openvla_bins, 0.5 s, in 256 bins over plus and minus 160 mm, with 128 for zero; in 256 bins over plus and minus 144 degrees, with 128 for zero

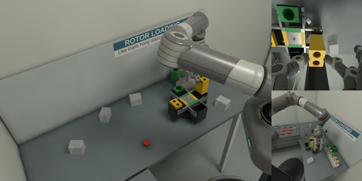R 344 -72 1231, 22 85 47, 84 -41 35, 32, tips 0 -29 175, 30 98 176, 0 26 178, -30 98 176. Base. Camera 980, -6 -76 -65

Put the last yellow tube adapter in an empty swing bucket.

130 151 146 128 128 128 30 128 128 128 128 128 128 128 128 128 128 128 128 128 128 128
